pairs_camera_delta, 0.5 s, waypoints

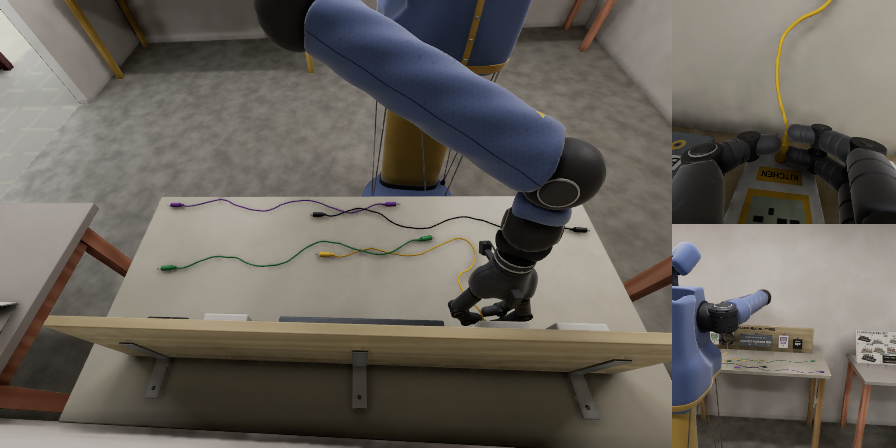R 299 199 629, 4 74 67, 100 -5 -1, 5, tips 0 -14 159, 15 13 159, -15 13 161. Camera 1570, -6 -56 -83

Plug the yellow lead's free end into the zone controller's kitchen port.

position x=+1 y=-2 z=+0 grip=+15 thumb thumb_x=+0 thumb_y=-7 thumb_z=+0 index index_x=+0 index_y=+7 index_z=+2 middle middle_x=+0 middle_y=+8 middle_z=-1
